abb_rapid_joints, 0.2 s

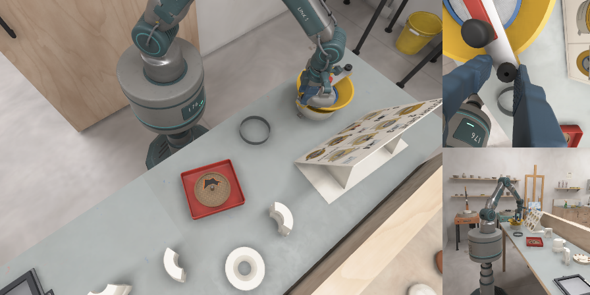R joints -18 32 102 0 46 163, 552 169 148, 0 1 -100, 57 -82 0, 36. Torso joints 258. Base. Camera 641 -478 928, -26 36 -90, 81 58 0
MoveAbsJ [-17.8,31.6,102.3,0.5,45.7,162.5], vmax, fine, tool0;
g_MoveTo 36.0;
Set_torso [258.2];
Set_base [0.0,0.0,0.0];

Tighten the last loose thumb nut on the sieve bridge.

MoveAbsJ [-18.0,32.6,100.3,0.5,46.9,135.1], vmax, fine, tool0;
Set_base [0.1,0.1,0.0];
